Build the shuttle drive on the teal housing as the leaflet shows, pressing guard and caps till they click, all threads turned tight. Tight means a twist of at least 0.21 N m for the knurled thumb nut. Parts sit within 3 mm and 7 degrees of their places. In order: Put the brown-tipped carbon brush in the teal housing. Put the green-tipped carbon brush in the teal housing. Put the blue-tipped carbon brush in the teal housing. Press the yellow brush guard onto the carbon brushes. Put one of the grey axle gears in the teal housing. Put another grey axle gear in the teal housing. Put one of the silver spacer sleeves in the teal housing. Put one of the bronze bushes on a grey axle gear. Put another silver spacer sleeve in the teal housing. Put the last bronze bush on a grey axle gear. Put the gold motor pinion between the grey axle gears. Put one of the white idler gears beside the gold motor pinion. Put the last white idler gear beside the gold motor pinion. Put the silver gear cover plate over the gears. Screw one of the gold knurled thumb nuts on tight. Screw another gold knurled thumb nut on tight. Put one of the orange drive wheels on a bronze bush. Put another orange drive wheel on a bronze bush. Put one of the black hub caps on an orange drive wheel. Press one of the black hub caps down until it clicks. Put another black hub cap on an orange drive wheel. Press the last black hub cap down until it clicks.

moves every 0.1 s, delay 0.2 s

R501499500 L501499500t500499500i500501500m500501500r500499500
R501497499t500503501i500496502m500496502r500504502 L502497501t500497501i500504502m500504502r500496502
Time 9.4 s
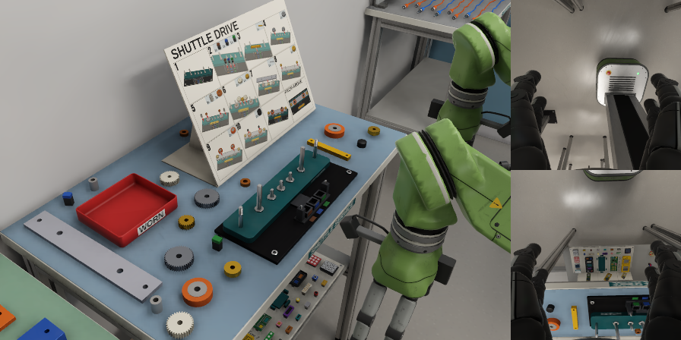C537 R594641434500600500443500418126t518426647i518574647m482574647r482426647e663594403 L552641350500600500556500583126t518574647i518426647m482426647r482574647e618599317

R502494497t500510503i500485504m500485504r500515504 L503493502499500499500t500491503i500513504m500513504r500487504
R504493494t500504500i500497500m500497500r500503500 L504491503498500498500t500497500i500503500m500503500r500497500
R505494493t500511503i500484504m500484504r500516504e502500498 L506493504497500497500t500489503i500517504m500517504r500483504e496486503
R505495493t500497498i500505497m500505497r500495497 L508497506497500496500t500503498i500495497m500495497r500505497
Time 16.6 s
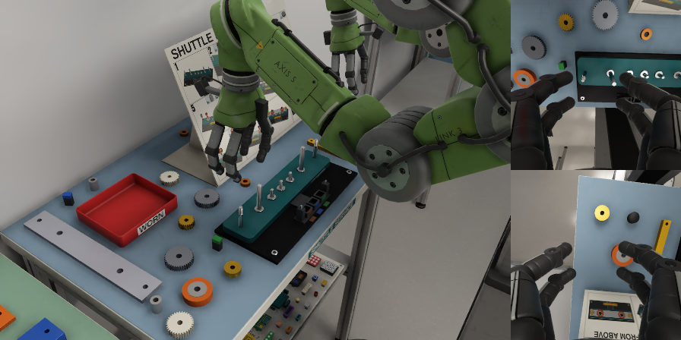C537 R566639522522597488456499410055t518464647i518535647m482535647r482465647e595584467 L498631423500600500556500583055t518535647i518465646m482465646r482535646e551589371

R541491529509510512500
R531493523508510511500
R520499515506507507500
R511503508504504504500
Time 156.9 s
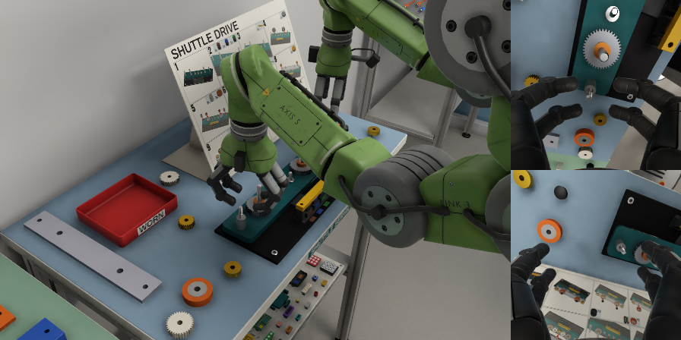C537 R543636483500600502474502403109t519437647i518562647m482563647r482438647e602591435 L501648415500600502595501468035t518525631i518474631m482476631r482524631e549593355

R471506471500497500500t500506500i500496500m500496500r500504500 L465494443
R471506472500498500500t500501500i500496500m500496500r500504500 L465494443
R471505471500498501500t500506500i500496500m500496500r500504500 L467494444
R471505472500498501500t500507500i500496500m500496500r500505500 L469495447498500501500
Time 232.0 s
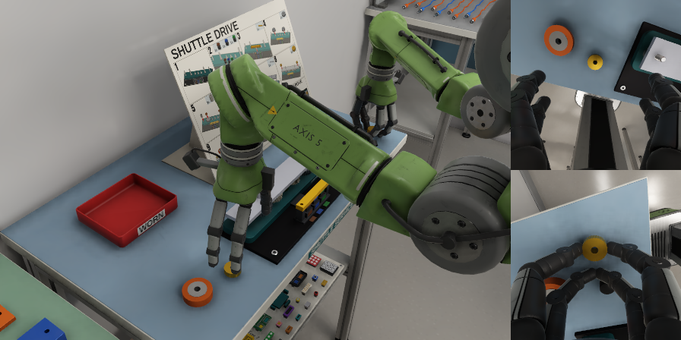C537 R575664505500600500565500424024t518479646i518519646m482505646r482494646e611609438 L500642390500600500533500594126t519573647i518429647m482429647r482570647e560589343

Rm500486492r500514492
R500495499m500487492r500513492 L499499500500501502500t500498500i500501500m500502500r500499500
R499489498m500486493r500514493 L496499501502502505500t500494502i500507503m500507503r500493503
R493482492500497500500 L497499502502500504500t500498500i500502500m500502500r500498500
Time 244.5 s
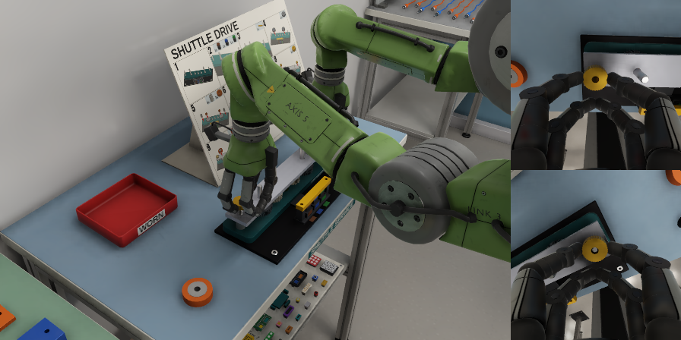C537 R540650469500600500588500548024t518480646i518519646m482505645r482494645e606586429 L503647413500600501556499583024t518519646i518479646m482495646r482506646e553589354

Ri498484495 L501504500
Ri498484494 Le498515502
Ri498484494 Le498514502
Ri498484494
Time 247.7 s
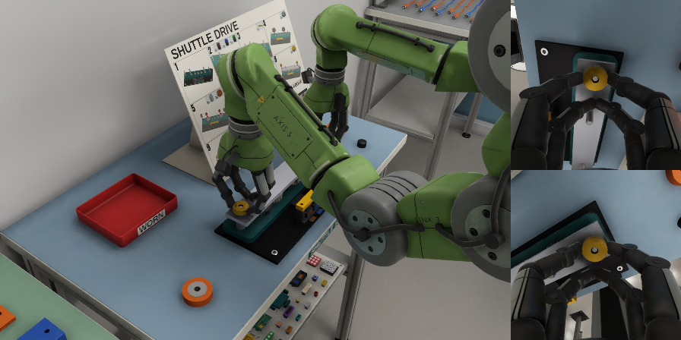C537 R540650469500600500588500548024t518479646i518519646m482505645r482494645e606586429 L501649419499600500417499556024t518519646i518479646m482495646r482506646e548606361

Ri497484494 L504501495500535500500
Ri497484494 L502501497500520500500
Ri497484494
Ri497484494
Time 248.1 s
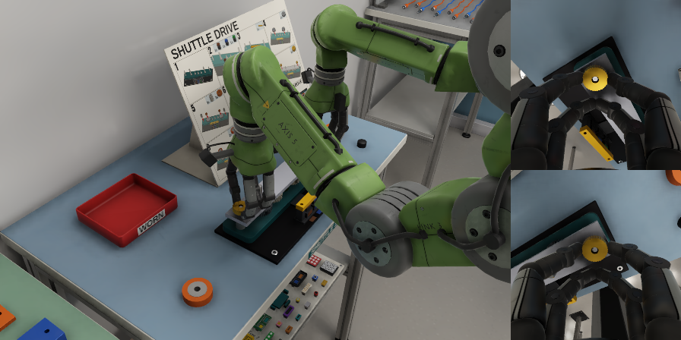C537 R540650469500600500588500548024t518479646i518519646m482505645r482494645e606586429 L503650417499600501462499593024t518519646i518479646m482495646r482506646e549609359

Ri497484495
Rt500509497i498488496m500489495r500511495 Lt500491497i500512497m500511495r500489495
Rt500503499i499496499m500496498r500504498 L501500499t500497499i500504499m500504498r500496498
R500499500t500499500i500501500m500501500r500499500 L501499499t500501500i500499500m500499500r500501500
R501498500t500499500i500501500m500501500r500499500 L501498499t500501500i500499500m500499500r500501500
R501497500500498500500t500498500i500502500m500502500r500498500 L501497500500499500500t500502500i500499500m500498500r500502500
R502494500500489500500t500498500i500502500m500502500r500498500 L500494501500489500500t500502500i500498500m500498500r500502500
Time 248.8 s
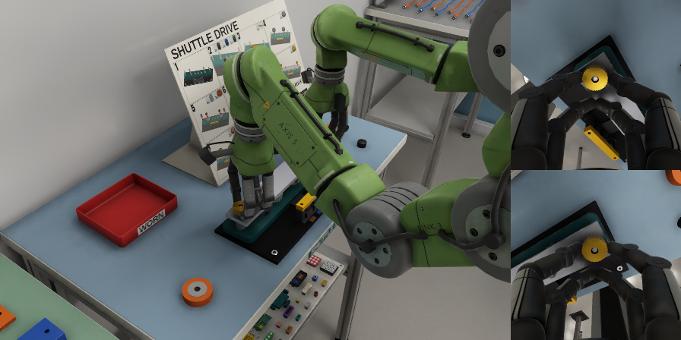C537 R540650469500600499588500548027t518478646i518521646m482507646r482493646e606586429 L503649417499600501465499594027t519520647i518477647m482493646r482507646e549609359

R503490501500477500500t500494500i500505500m500507500r500493500 L499490502500477500500t500505500i500495500m500493500r500507500
R505485503500462500500t500493500i500506500m500515500r500485500 L497486504500462500500t500508500i500491499m500484500r500516500
R505483505500451500500t500496500i500504500m500516501r500484501 L496484505500451500500t500505500i500494500m500484501r500516501
R505488507500445500500t500500501i500501500m500512501 L494488505500445500500t500501500i500498500m500488501
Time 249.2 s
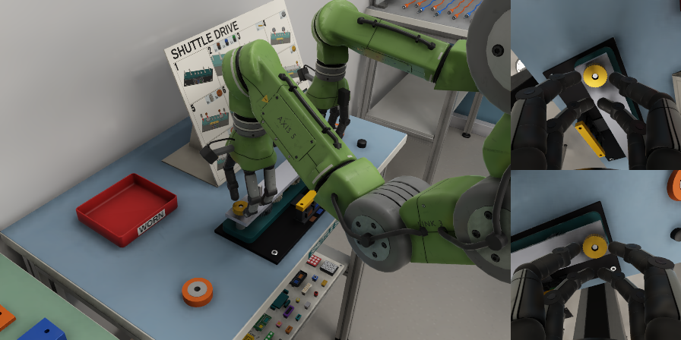C537 R541647470501600500575500566035t518473646i518524646m482511646r482488646e606586429 L502647418500600500446500584035t519524647i518473647m482489646r482512646e549608360

R504496507500444500500t500503500 L493495503500444500500i500502500m500494500r500506500
R502499508500444500500t500503500m500503500 L492499502501443500500i500504500
R500499508500444500500 L492499500501443500500i500504500
R498499507500445500500r500499500 L492499498501444500500
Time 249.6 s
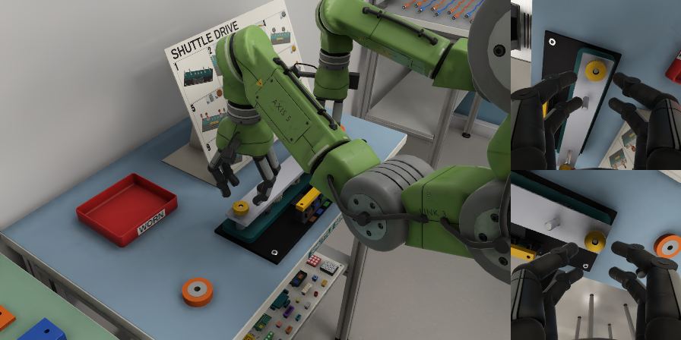C537 R543643473501600500508500600038t518472647i518526646m482525647r482475647e606587430 L500643420500600500403500522041t519527647i518470647m482475647r482526647e547601362

R497500506500445500500 L493499496500444500500
R496499506500444500500 L494499495500444500500
R495499505500444500500 L494499494500443500500
R493499503500444500500 L495499492500443500500
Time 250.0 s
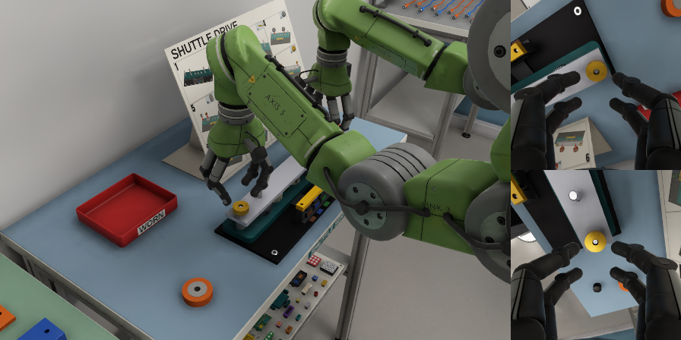C537 R542643476501600501435500576037t518474646i518526646m482526647r482474647e604590432 L496643419500600500416500445037t519527647i518473647m482474646r482526646e546597362

R492499502500444500500 L497500491500444500500
R492499500500444500500 L499499491501444500500
R493499498499444501500 L500499490501444500500
R493499497500444501500 L502499490500443500500
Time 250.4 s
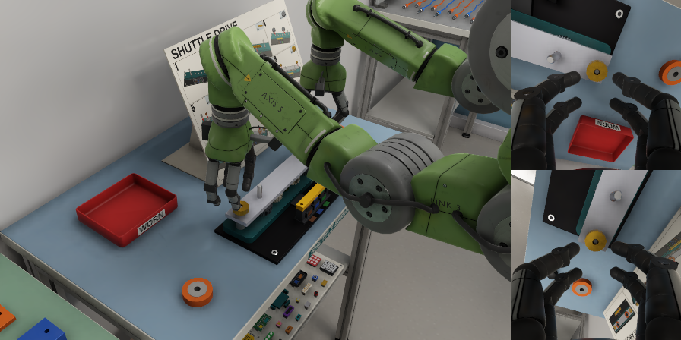C537 R538643478500600501400500507037t518474646i518526646m482526647r482474647e601593434 L494643416500600500481500402037t519527647i518474647m482474646r482526646e546592360

R493499496500444500500 L504499491500444500500
R494499494500445500500 L505499492500444500500
R495499493500444500500 L506499493500443500500
R497500492500444500500 L507500494500444500500
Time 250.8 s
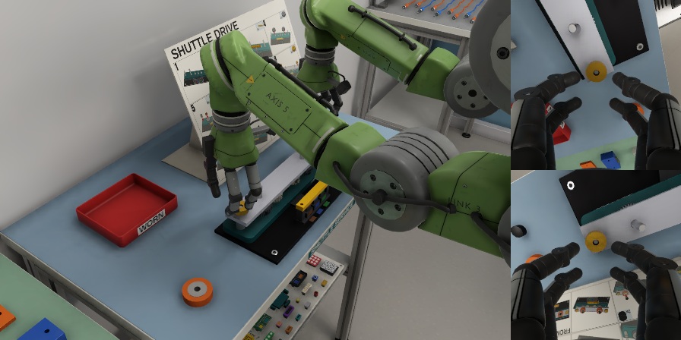C537 R535643477500600500425500434037t518474646i518526646m482526647r482474647e599596435 L495643413500600500557500418037t519527647i518474647m482474646r482526646e548588357

R498499491500444500500 L509500496500444500500
R500499490500444500500 L510499497500444500500
R501499490500444501500 L510499499501443500500
R503499491500444500500 L509499501501443500500
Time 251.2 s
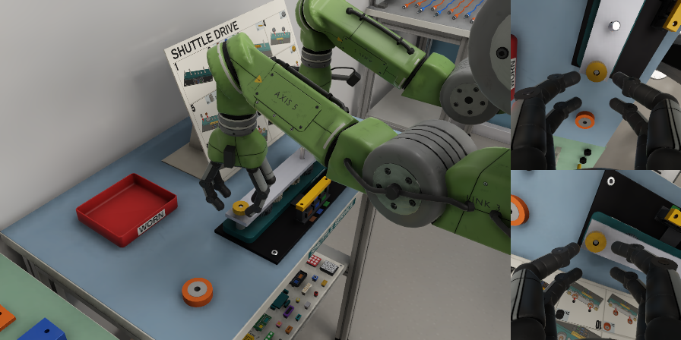C537 R534643473500600500494500400037t518474646i518526646m482526647r482474647e597599435 L498643411500600500599500483037t519527647i518474647m482474646r482526646e550584355

R504499492500444500500 L509499502500443499500
R506499493500444500500 L508499504500443499500
R507501494500446500500 L507500505500445500500
R507505496500455500500 L505505505500454500500
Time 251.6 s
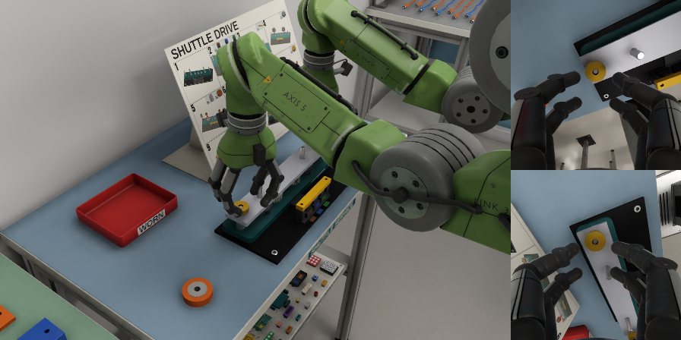C537 R535642470500600500567500426037t518474646i518526646m482526647r482474647e598602433 L502642412500600500581499559037t519527647i518474647m482474646r482526646e552585353

R505511497500467500500 L503511503500467500500
R503515498500482500500e506496497 L502515502500482500500e498528503
R502516499t500502500i500497500m500497500r500503500 L501515500t500497500i500503500m500502500r500498500
R502510500t500505500i500495500m500495500r500505500 L501511499t500495500i500505500m500505500r500496500
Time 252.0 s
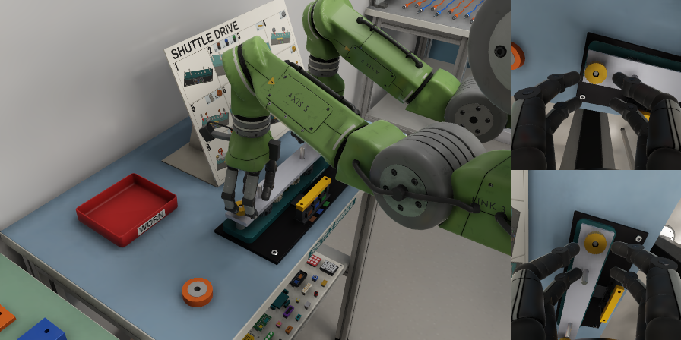C537 R537646469500600500597500475037t518474646i518526646m482526647r482474647e600607432 L503646413500600500534500594037t519527647i518474647m482474646r482526646e552585354

Rr500505500 Lt500495500i500505500r500496500
R500499499t500505500i500495500m500495500r500505500 Lt500495500i500505500m500504500r500496500
Rt501500500i500495500m500495500r500505500 Lt500495500i500505500m500504500r500496500
Rt500499500i500499500m500495500r500505500 Lt500499500i500500499m500504500r500496500
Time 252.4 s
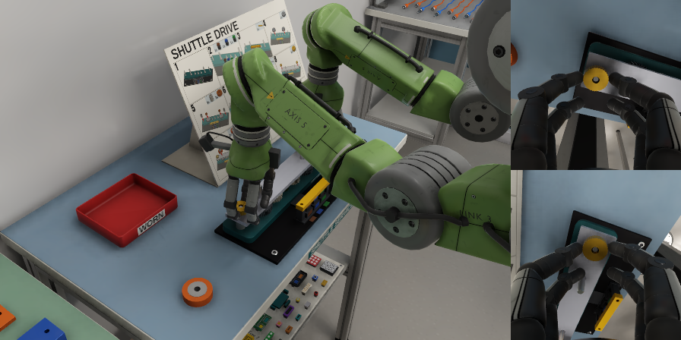C537 R537649469500600500597500477029t518478647i518522646m482522647r482478647e602605431 L503649414500600500532500595028t519522647i518478647m482478646r482523646e552593354

Ri500500499m500495500r500505500 Li500500499m500504500r500496500
Rm500495500r500505500 Lt500500499m500504500r500496500
Rm500495500r500505500 Lm500504500r500496500
Rm500495500r500505500 Li500500501m500504500r500496500
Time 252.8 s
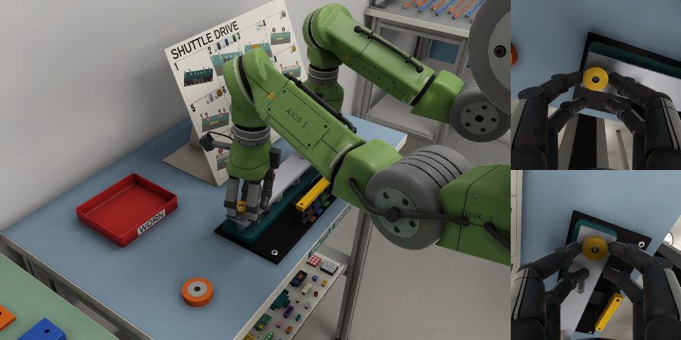C537 R537649469500600500597500476029t518477647i518522647m482516647r482484647e602605431 L503649414500600500533500595028t519521647i518477646m482482646r482518646e552593354

Ri500501500m500495500r500505500 Lm500505500r500496500
Rm500495500r500505500 Lr500496500
Rm500495500r500505500 Li500500499m500505500r500496500
Rm500495500r500505500 Lm500505500r500496500
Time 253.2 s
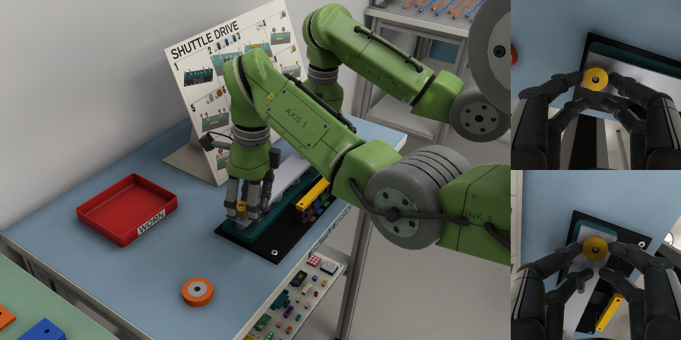C537 R537649469500600500597500476030t518477647i518523646m482510647r482490647e602605431 L503649414500600500533500595028t519521646i518477647m482487646r482514646e552592354

Rt500504499i500496499m500496498r500504498 Lm500505500r500496500
Rt500509498i500489497m500490495r500510495 Lm500505500r500496500
Rt500505500i500496501m500497500r500503500 Lr500495500
Rt500503499i500496499m500494498r500506498 Lr500495500
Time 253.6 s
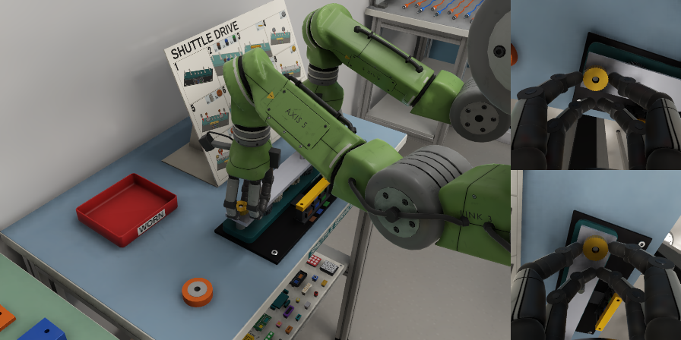C537 R537649469500600500597500476028t518478646i518522646m482506646r482493647e602605431 L503649414500600500533500595028t519521646i518477646m482493647r482509646e552592354

Rt500507498i500490497m500488495r500512495 Lt500496499i500506499m500506497r500495497
Rt500511496i500484494m500483491r500518491 Lt500492498i500512497m500512494r500489494
R501500500500502500500t500511496r500517491 L501499499500501500500t500488496i500516495m500517491r500485492
R499500500500511500500t500512495i500484494m500482491r500518491 L500499498500511500500
R498499501500523500500 L499499496500523500500t500488496i500516495m500516492r500484493
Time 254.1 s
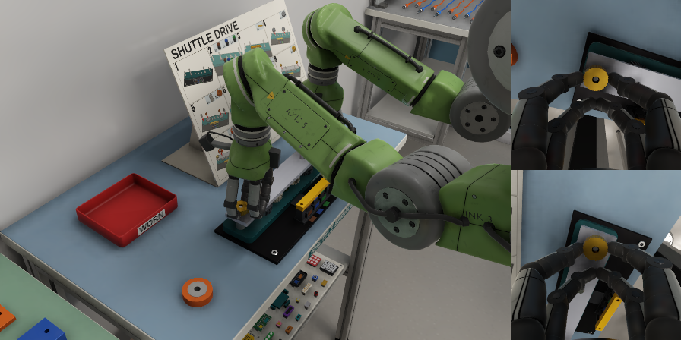C537 R537649469500600500597500476025t518479647i518521646m482506647r482494647e602605431 L503649414500600500533500595025t519520646i518479646m482495646r482507646e552593354

R496499502500538500500t500511496 L497499494500538500500t500489496
R495499504500549500500 L496499494500549500500
R495499505500555500500 L494499494500555501500r500485492
R496500506500556500500 L493499495501557501500
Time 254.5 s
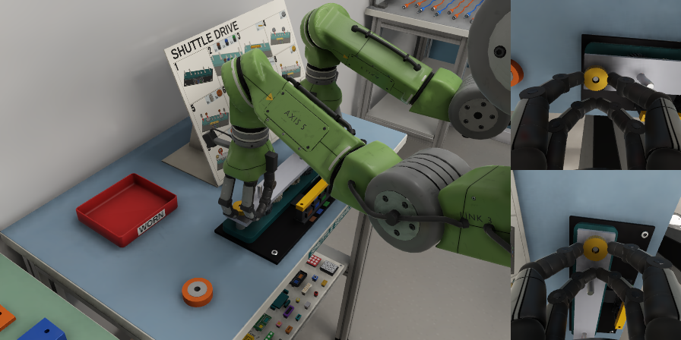C537 R536649469500600500586500449025t518480646i518520646m482505646r482495647e601604432 L502649412500600500559500581024t519519646i518480646m482495646r482506646e552594354

R498500507500556500500 L492499497500557500500
R500499508500556500500 L492499499500557500500
R501499508500556500500 L492499501500557500500
R503499507500556500500 L492499502500556500500
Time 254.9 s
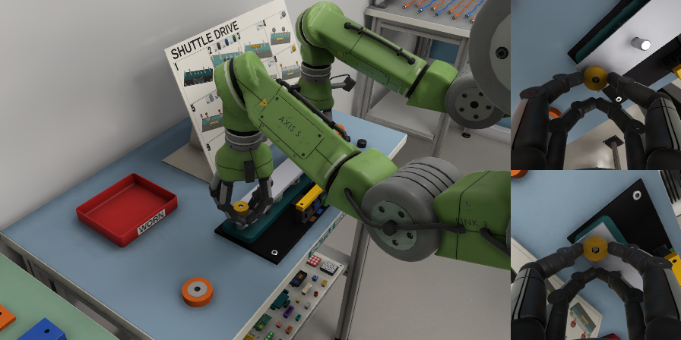C537 R534649472500600500525500403025t518480646i518520646m482505646r482495647e599599433 L499649411500600500599500515024t519519646i518480646m482495646r482506646e551597354

R505499507500556500500 L493499504500556501500
R506499506500556500500 L495499506500557501500
R507499505500556499500 L496499507500557500500
R508500504500556499500 L497500507500557500500
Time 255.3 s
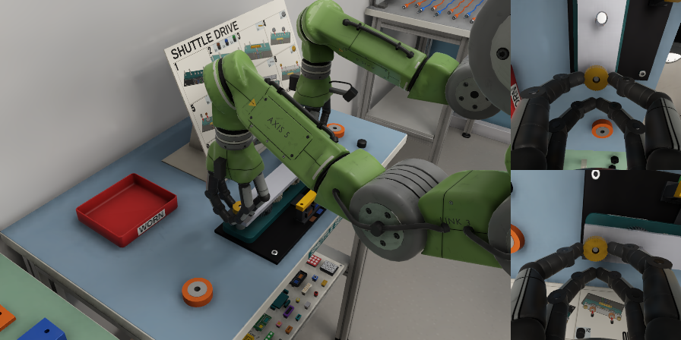C537 R534649475500600500448499414025t518480646i518520646m482505646r482495647e599596434 L496649411500600500580500440024t519520646i518480646m482495646r482506646e549599356

R509499502500556500500 L499499508501556500500
R510499500500556500500 L501499508501556500500
R509499499500556500500 L503499508500556500500
R509499498500555499500 L504499508500557501500
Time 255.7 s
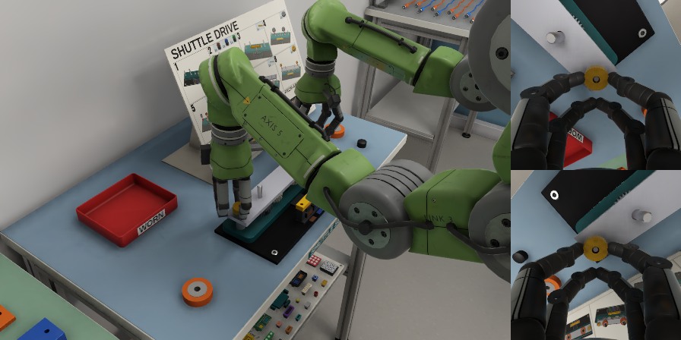C537 R537649478500600500403500477025t518480646i518520646m482505646r482495647e601592434 L494649414500600500512500401024t519520646i518480646m482495646r482506646e546601359

R509499496500556500500 L506499507500557501500
R508499494500556500500 L507499506500557500500
R507499493500556500500 L508499504500556500500
R505500492500556500500 L509500503500556500500
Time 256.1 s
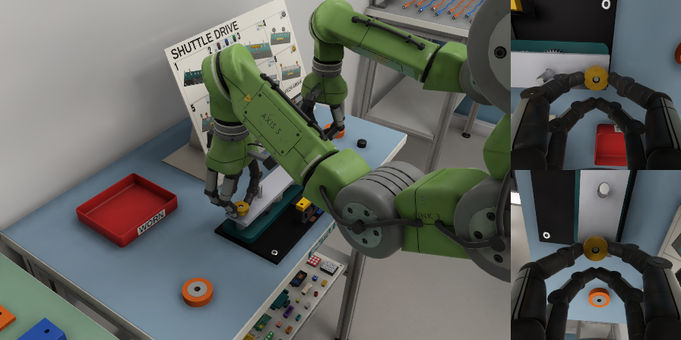C537 R540649477500600500415500553025t518480646i518520646m482505646r482495647e604588433 L495649418500600500437500422024t519520646i518480646m482495646r482506646e545603361

R504499491500556500500 L510500501500556500500
R502499491500556499500 L510499499500556500500
R500500491500556499500 L509499498500557500500
R499499491500555500500 L509500496500556500500
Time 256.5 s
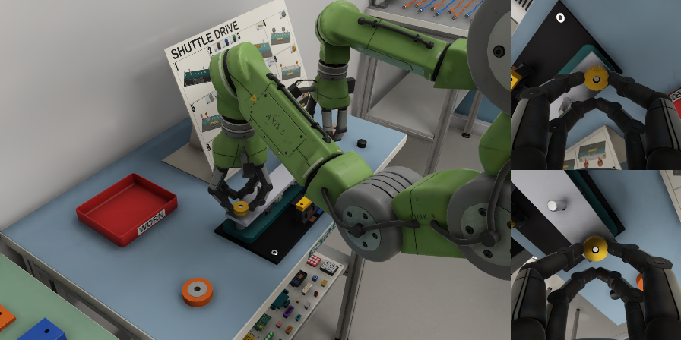C537 R542649474500600500478500597025t518480646i518520646m482505646r482495647e606586430 L498649420500600500400500491024t519520646i518480646m482495646r482506646e546606362

R498499491500556500500 L508499495500556500500
R496500492500554500500 L507499494500555500500
R496500494500545500500 L505499494500546500500
R497499496500534500500 L503500495500534500500
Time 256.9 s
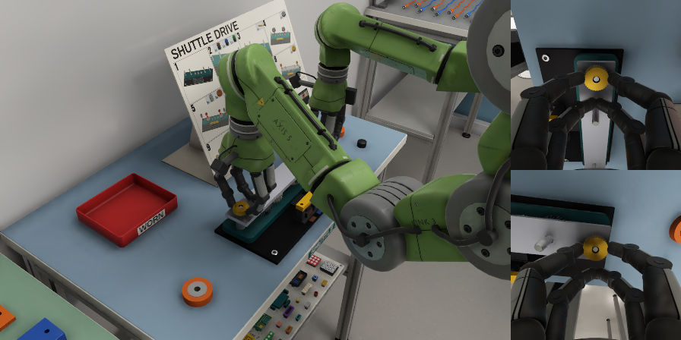C537 R542649471500600500553500585025t518480646i518520646m482505646r482495647e607586429 L502649418500600500424500565024t519520646i518480646m482495646r482506646e548609361

R499499498500519500500 L502500497500518500500
hold
L501499499500501500500
hold
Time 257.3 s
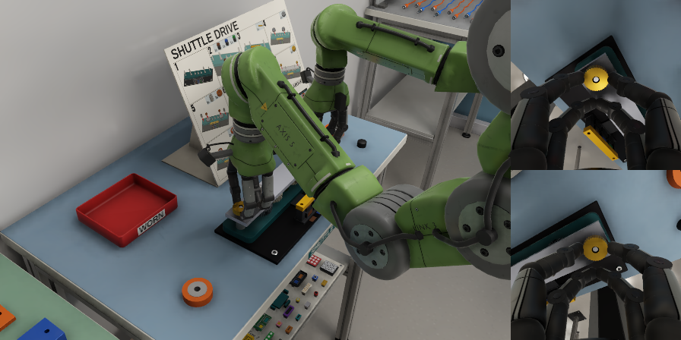C537 R540649469500600500587500549025t518480646i518520646m482505646r482495647e606586429 L503650417500600500464500593024t519520646i518480646m482495646r482506646e549611359

R501499499t500509497i499488496m500486494r500514494 Lt500491497i500511496m500512494r500488495
Rt500503499i500496499m500495498r500505498 Lt500497499i500504499m500504498r500496498
R501498499t500499500i500501500m500501500r500499500 L501498499t500501500i500499500m500499500r500501500
R501497499t500499500i500501500 L501497499t500501500i500499500m500499500r500501500
R501496499500498500500t500498500i500502500m500502500r500498500e499510501 L501496500500498500500t500502500i500498500m500499500r500502500e500494500
R502493500500489500500t500498500i500502500e499515501 L500493501500489500500t500502500i500498500m500498500r500502500e500488501
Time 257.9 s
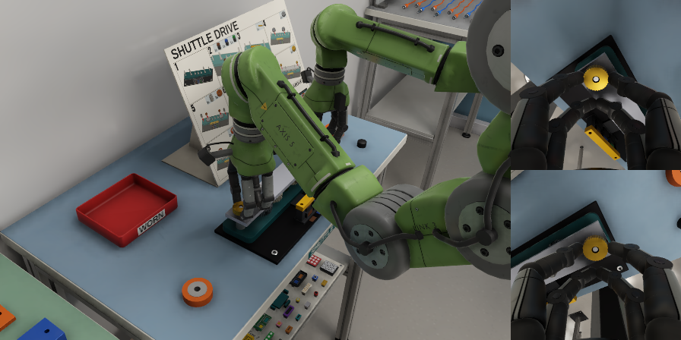C537 R540649469500600500587500549027t518479646i518521646m482506647r482494647e606586429 L503649417500600500465500594026t519521646i518479647m482494646r482507646e549611359

R503490502500477500500t500495500i500505500m500507500r500493500 L499490502500477500500t500505500i500495500m500493500r500507500
R505487504500463500500t500493500i500508500m500515499r500485499e499513502 L497486504500462500500t500508500i500493500m500484500r500516500
R505485505500451500500t500495500i500506500m500517499r500483499 L496485505500450500500t500505500i500495500m500483500r500516500
R505489507500445500500t500499500i500502500m500513500r500487500 L494489505500445500500t500501500i500499500m500487500
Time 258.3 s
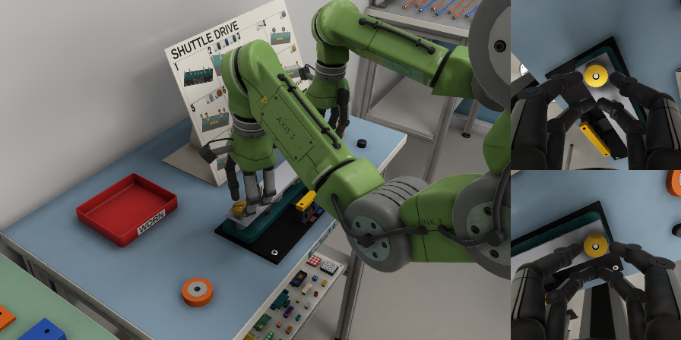C537 R541647470500600500579500561033t518475647i518524646m482509647r482491647e606590429 L503647417500600500451500587032t519524647i518476647m482491646r482510646e549607360

R504494507500444500500t500502500i500498500 L493495503500444500500t500497500i500502500
R502499507500444500500t500503500i500497500 L492499501500443500500
R500499508500444500500 L492499500500443500500
R498500508500444500500 L492499498500443500500
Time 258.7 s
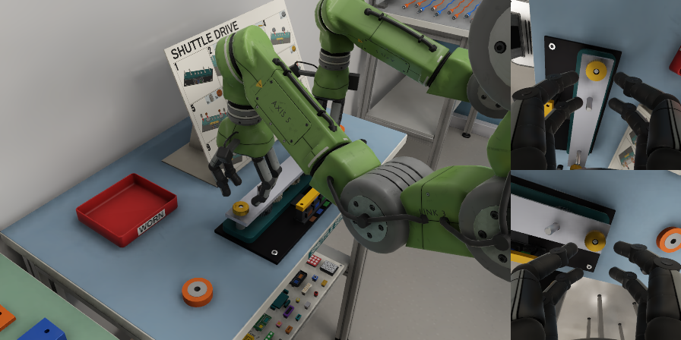C537 R542643472500600500518500598041t518472647i518529646m482525647r482475647e606593430 L500643419500600500405500532040t519528647i518472647m482475647r482526646e547601362

R497499507500445500500 L492499497500444500500
R496499505500445500500 L493500495500444500500
R495499505500444500500e491511507 L494500493500444500500
R494500503500444500500e491511507 L496499492500444500500
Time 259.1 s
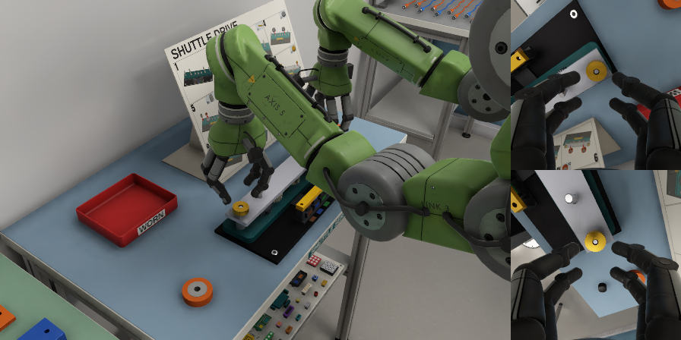C537 R542643476500600500443500582037t518474647i518527646m482526647r482474647e603596433 L497643419500600500411500454037t519526647i518473647m482474647r482526646e546596362

R493499502500444500500 L497499491500444500500
R492498500500444500500 L499498491500443500500
R492500499500444500500 L501500490500444500500
R492500497500444501500 L502500491500444500500
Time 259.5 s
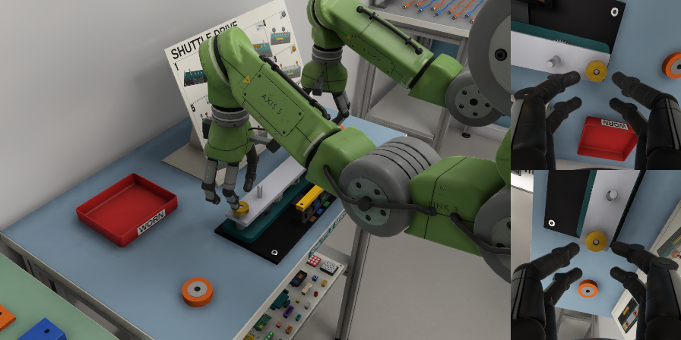C537 R539643478500600500401500517037t518474647i518527646m482526647r482474647e600600435 L494643416500600500471500404037t519526647i518473647m482474647r482526646e546593360

R493499495500445501500e495501501 L503500491500444500500e504496494
R494499494500445500500e496499500 L505499492500443500500e505498494
R496499493500444500500e497498499 L507499493500443500500e505501495
R497500492500444500500e498501498 L508500494500443500500e505503495
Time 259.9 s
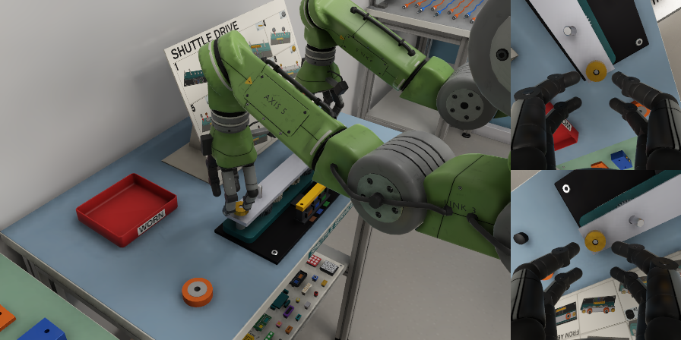C537 R535643477500600500419500442037t518474647i518527646m482526647r482474647e597602436 L495643413500600500548500412037t519526647i518473647m482474647r482526646e548590357

R498499491500444500500e500500497 L508499496500444500500e505504496
R499499491500444500500e501500497 L509500498500444500500e504503497
R501499491500444501500e503499496 L509499499500444500500e504502498
R503500491500444501500e505500496 L510500500500443499500e503502499
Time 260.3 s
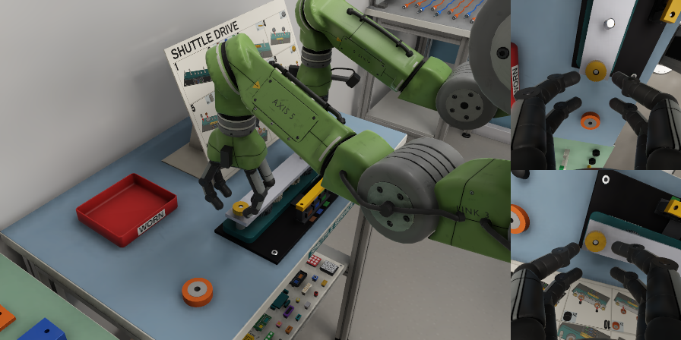C537 R534643474500600500484500401037t518474647i518527646m482526647r482474647e597602435 L498643411500600500597500474037t519526647i518473647m482474647r482526646e550591355

R505500491500444500500e505501496 L509499502500443500500e502501500
R507500492500444500500e505500496 L508499504500443500500e501499501
R507500494500446500500 L507500506500445500500e501496502
R506505496500455500500e506503497 L505505505501455500500
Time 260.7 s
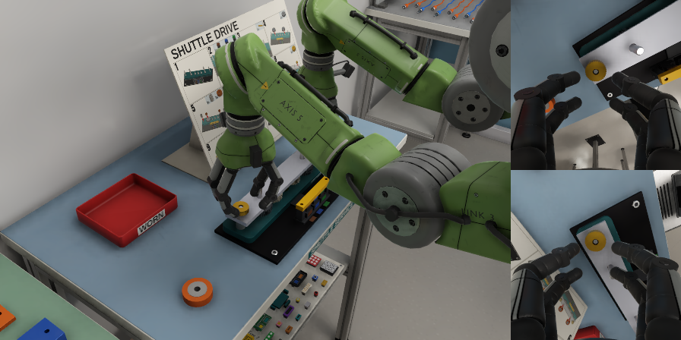C537 R535643470500600500559500419037t518474647i518527646m482526647r482474647e599602433 L501643411500600500586500551037t519526647i518473647m482474647r482526646e552591354

R505511498500467500500 L504512503500467500500
R503515499500482500500 L502515502500482500500
R502516499t500503500i500498500m500497500r500503500 L501516500500493500500t500497500i500503500m500503500r500498500
R501510499t500505500i500496500m500495500r500505500 L500510500t500495500i500505500m500505500r500495500
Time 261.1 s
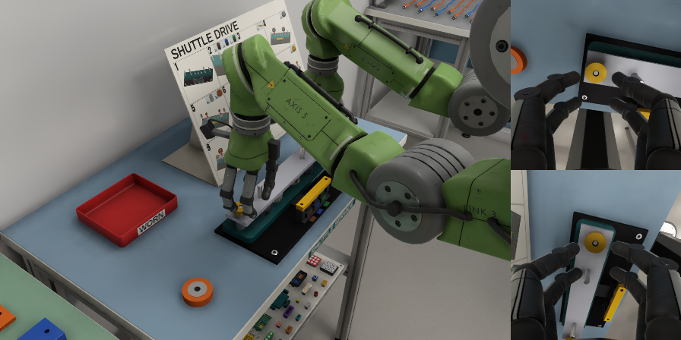C537 R537645469500600500596500471037t518474647i518527646m482526647r482474647e601603432 L503645413500600500538500593037t519526647i518473647m482474647r482526646e552590354

Rt500505500m500495500r500505500 Lt500495500i500505500
Rt500505500i500496500m500495500r500505500 Lt500495500i500505500m500505500r500495500
Rt500505500i500496501m500495500r500505500 Lt500495500i500501500m500505500r500495500
Rt501500500i500496501m500495500r500505500 Lt499500500m500505500
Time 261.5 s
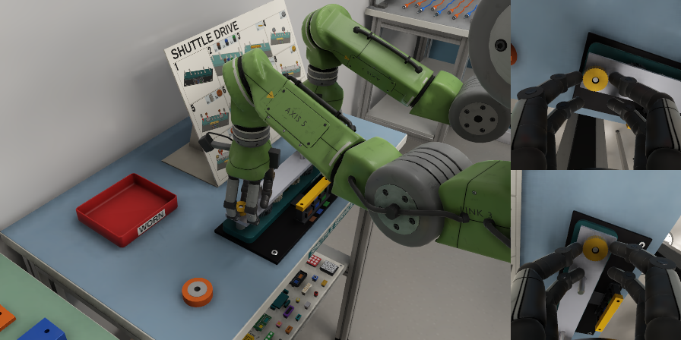C537 R537649469500600500597500476030t518478647i518524646m482522647r482478647e602606431 L503650414500600500532500595029t519522647i518477647m482478647r482523646e552592354

Ri500501500m500495500r500505500 Lm500505500r500495500
R501500499t500500499i500501499m500495500r500505500 Lm500505500r500495500
Rm500495500r500505500 Lm500505500
Rm500495500r500506500 Lm500505500r500495500
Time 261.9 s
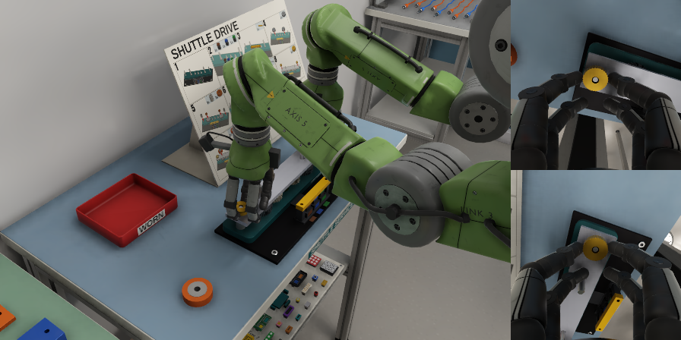C537 R537649469500600500597500476028t519478647i518522647m482517647r482483647e602606431 L503649414500600500532500595028t518521647i518477647m482483647r482518646e552592354

Rm500495500r500506500 Lm500505500r500495500
Rm500495500r500506500 Lm500505500r500495500
Rm500495500r500506500 Lm500505500r500495500
Rm500494500 Lm500505500r500495500
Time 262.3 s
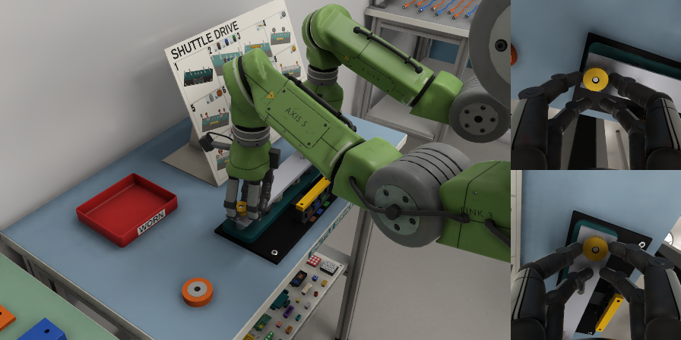C537 R537649469500600500597500476029t518478647i518523646m482511647r482490647e602606431 L503649414500600500532500595029t518522647i518477647m482489647r482512647e552592354

Rt500504499i500494499m500494497r500506497 Lm500504500r500495500
Rt500509497i500488496m500489493r500511493 Lt500496499i500506498m500504498r500496498
Rt500512496i500484495m500485491r500516491 Lt500491497i500512496m500510495r500491495
Rr500515492 Lt500487496i500518494m500516491r500485492
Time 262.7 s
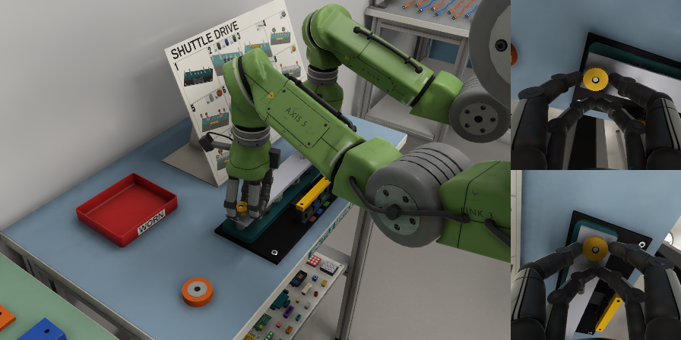C537 R537649469500600500597500476026t518479646i518521646m482506647r482494647e602606431 L503649414500600500532500595028t518522647i518477647m482493647r482507647e552592354

R501499499500501500500t500512496i500485495 L501499499500502500500r500485492
R499499500500511500500t500511496 L500499497500511500500t500488496i500518494
R498499501500523500500 L499499496500523500500
R496499502500538500500 L498499494500538500500
R495499504500549500500 L496499493500550500500e499512499
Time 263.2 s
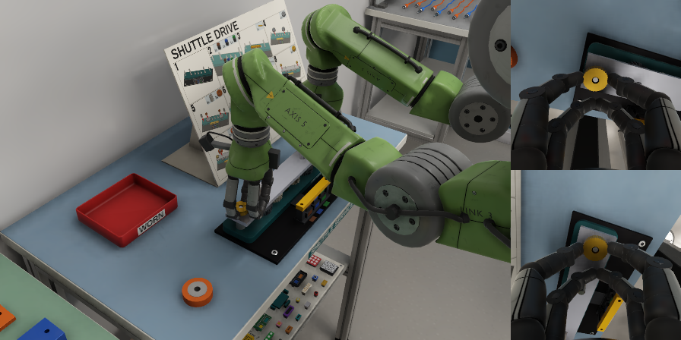C537 R537650469500600500596500471024t518480646i518520646m482506645r482495646e602605431 L503650414500600500538500593025t518520647i518479646m482495646r482506646e552592354

R495499505500554500500 L494499494500555500500
R496499506501556500500 L493499495500556501500
R498499507501556500500 L493499497500556501500
R500499508500556500500 L492499498500557500500
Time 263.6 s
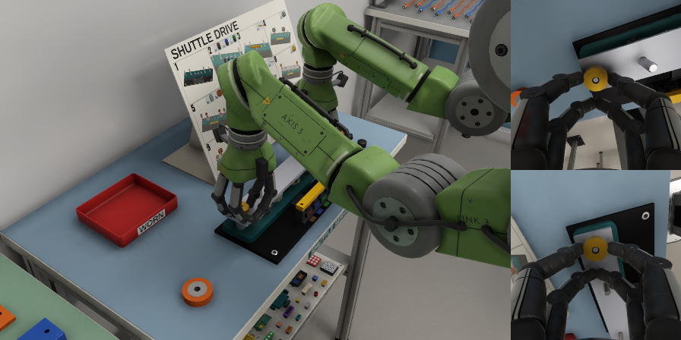C537 R534650470500600500560500420024t518480646i518520646m482506645r482495646e600603433 L501650411500600500585500552024t518520647i518479646m482495646r482506646e552596354

R501499508500556500500 L492499500500557500500
R503499507500556500500 L492500502500556500500
R505499507500556500500 L493499504500557500500
R506499506500556500500 L494499505500557500500
